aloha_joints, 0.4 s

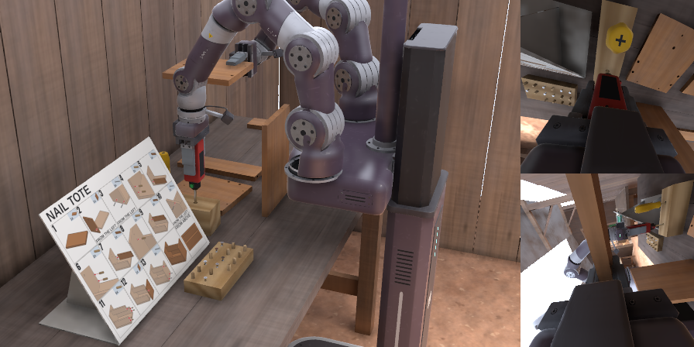R joints 30 17 48 76 -114 -107 124, 411 -169 1095, 1 100 -1, -1 -1 -100, 20. L joints -9 5 36 104 0 35 12, 385 138 933, 0 0 -100, 4 -100 0, 46. Torso joints 681. Base. Camera -355 1586 1663, 33 -85 -42, -93 -36 0
[-0.157, 0.087, 0.630, 1.817, -0.005, 0.609, 0.201, 0.49, 0.529, 0.304, 0.842, 1.330, -1.997, -1.874, 2.170, 0.22, 0.681, 0.000, 0.000, 0.000]

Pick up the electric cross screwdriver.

[-0.158, -0.008, 0.513, 1.809, -0.004, 0.831, 0.200, 0.38, 0.528, 0.306, 0.843, 1.329, -1.993, -1.878, 2.164, 0.00, 0.682, 0.000, 0.000, 0.000]
